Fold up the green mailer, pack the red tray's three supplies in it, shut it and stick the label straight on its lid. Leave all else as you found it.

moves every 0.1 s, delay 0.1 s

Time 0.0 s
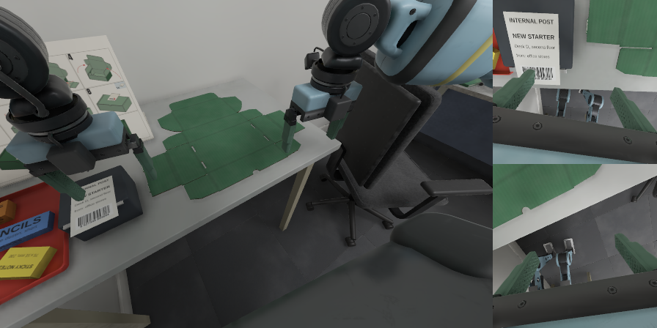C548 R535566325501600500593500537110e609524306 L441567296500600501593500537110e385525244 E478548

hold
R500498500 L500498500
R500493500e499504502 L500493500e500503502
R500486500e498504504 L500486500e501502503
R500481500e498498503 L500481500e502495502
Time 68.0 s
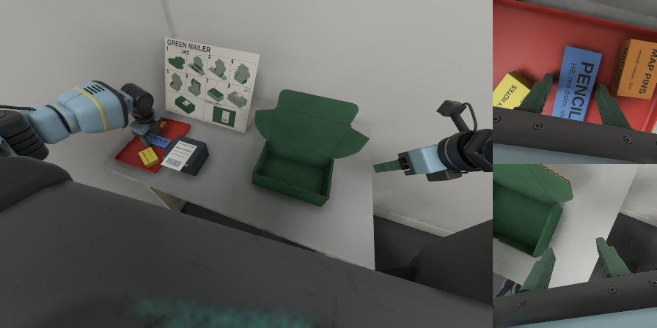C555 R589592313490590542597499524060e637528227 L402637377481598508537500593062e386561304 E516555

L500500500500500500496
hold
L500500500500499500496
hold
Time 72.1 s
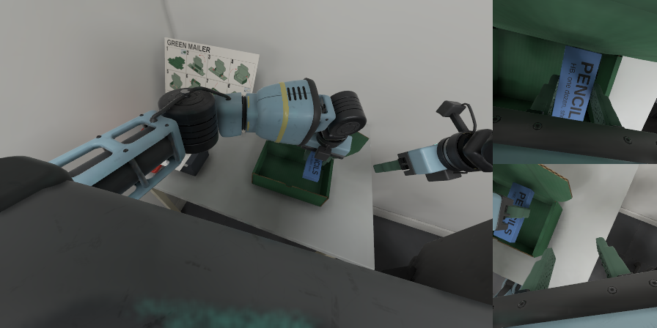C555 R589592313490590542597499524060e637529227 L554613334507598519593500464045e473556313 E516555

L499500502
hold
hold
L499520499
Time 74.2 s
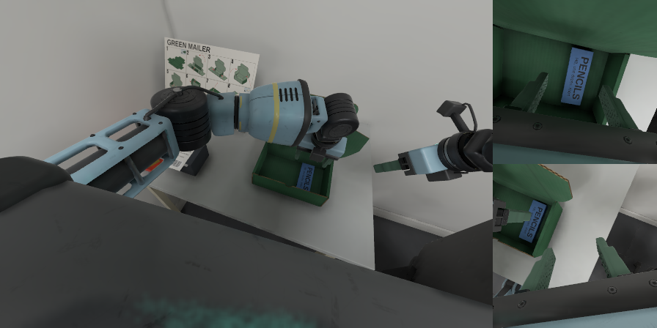C555 R589592313490590542597499524060e637528227 L549613334508598520593500463082e469556315 E516555

L443496506501505499500e439498517
L438500506501506499500e434500512
L437502506501506499500e433501506
L438500506501506499500e434498500
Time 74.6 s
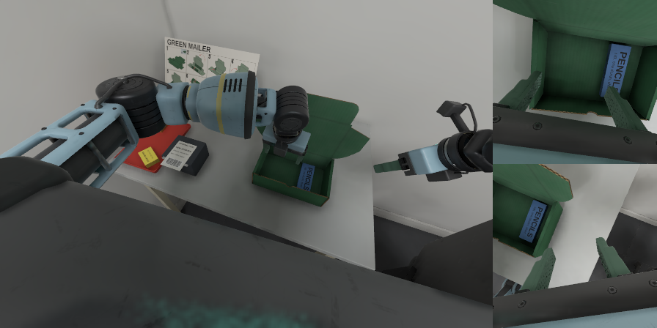C555 R589592313490590542597499524060e637529227 L525610336512597522589499455092e445555322 E516555

L438501506501506500500e435498495
L438500507501506499500e436497489
L438500507501506499500e436496484
L438500506501506499500e437495478
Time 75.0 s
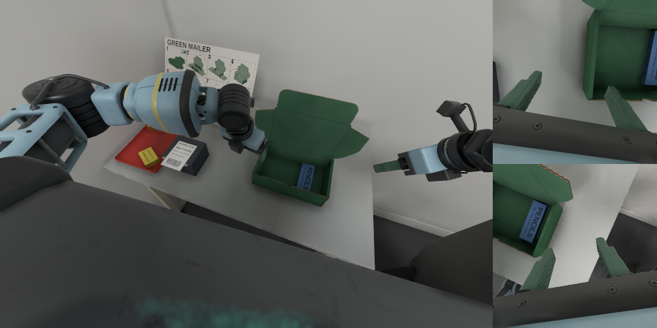C555 R589592313490590542597499524060e637529227 L498611339516596523585499447092e416554320 E516555

L438501506501506499500e440495473
L438499507502505499500e444493468
L438501506502505500500e447494464
L438500506501506500500e451492461
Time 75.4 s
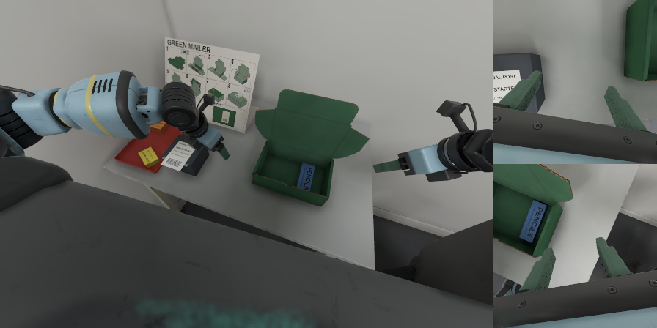C555 R590592313490590542597499524060e637529227 L467611342519595524579499439092e384551304 E516555

L438501506501506499500e457491459
L438499506502506499500
L438500506502506499500
L439500506501505499500
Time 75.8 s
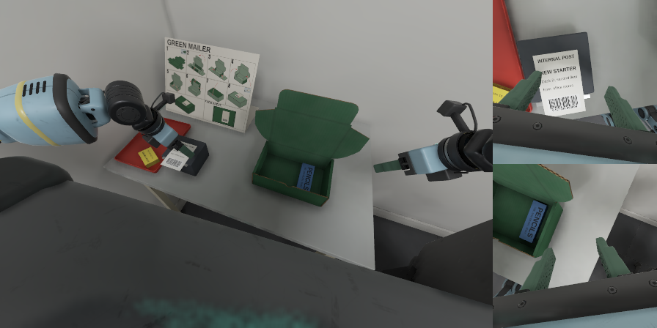C555 R589592313490590542597499524060e637528227 L443610344523594524574499433092e370548290 E516555

L438500507501505499500
L437501507502506499500
L436504506502507499500
L439510505502506500500
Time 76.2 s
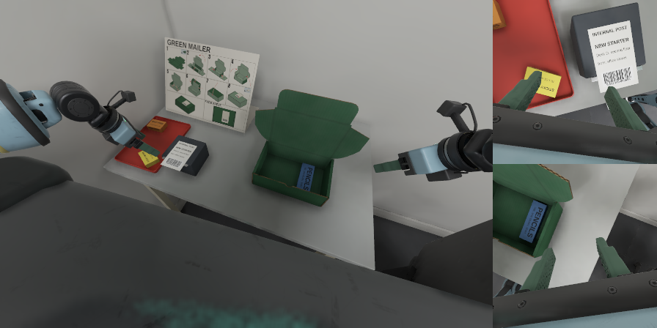C555 R589592313490590542597499524060e637529227 L413611347527593524567499426092e358544270 E516555

L447514505502505500500
L469511503
L490504501500501500500
hold
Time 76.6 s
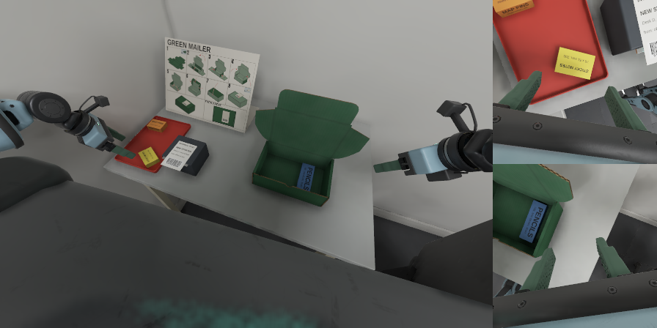C555 R590592313490590542597499524060e637528227 L398615348529593524564500423092e357543265 E516555

hold
hold
hold
L506519506500501500500
L511538510
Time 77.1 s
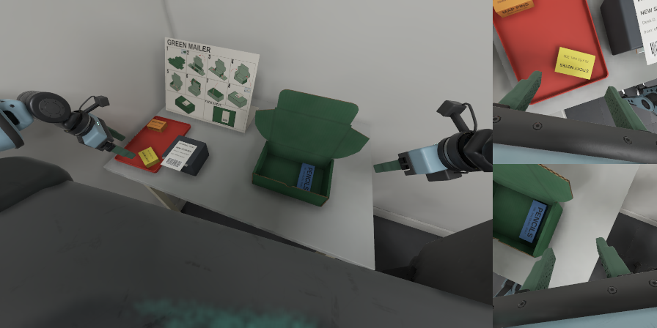C555 R589592313490590542597499524060e637528227 L398615348529593524564500423092e357543266 E516555

L512543511
L510536509
L509528507500501500500
L507521505
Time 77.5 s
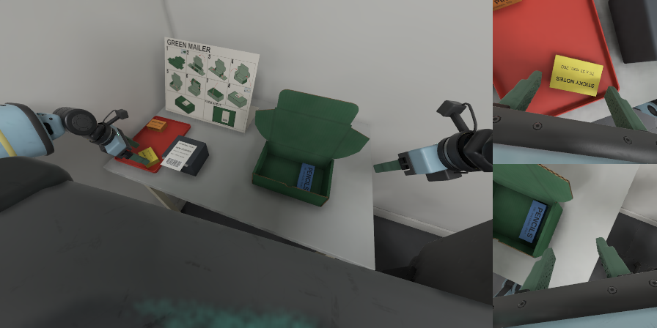C555 R589592313490590542597499524060e637528227 L403633353529593523563500422092e362549276 E516555

L504512503e504503507
L501504501e501498502
Le500497501
L500500499500500500496
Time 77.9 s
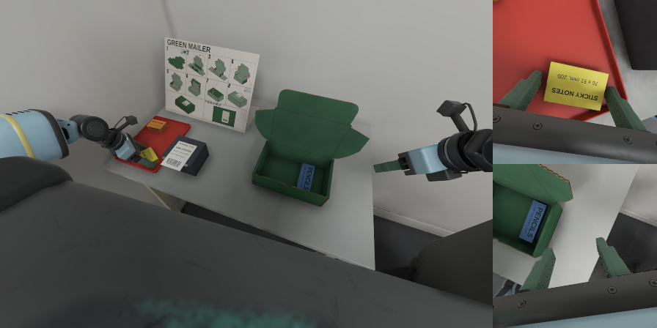C555 R589592313490590542597499524060e637528227 L405637355529593523562500422092e363550279 E516555

hold
hold
L499500500500500500496
hold
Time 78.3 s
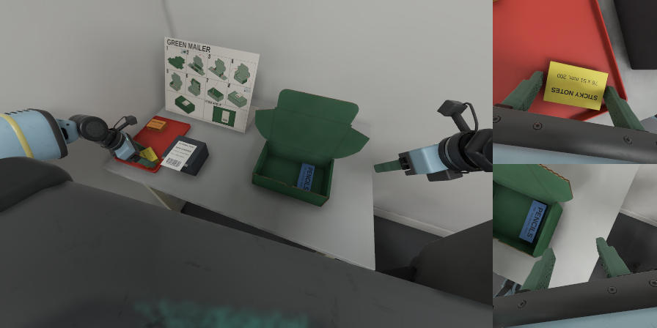C555 R589592313490590542597499524060e637528226 L405637354529593523562500422084e363549279 E516555

L500500500500499500496
hold
L500500500500500500496
hold
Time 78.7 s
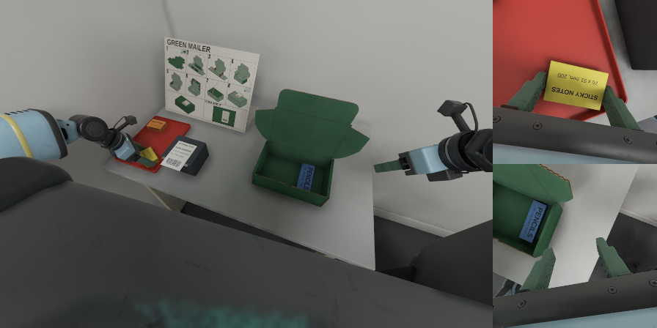C555 R589592313490590542597499524060e637528226 L405637354529593524563500422076e363549278 E516555

L500500500500500500496
hold
hold
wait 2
L500496500
